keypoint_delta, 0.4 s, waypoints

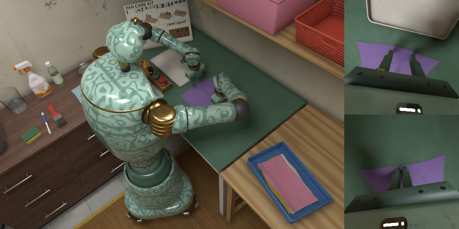R 98 1223 967, -1 100 2, -82 1 -58, 8. L -28 1206 1153, 3 100 -3, 82 -1 58, 45. Base. Camera 1237, -11 79 61, 99 14 0

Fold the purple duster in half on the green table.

R500503498491499496504499504 L500500500 B500500500
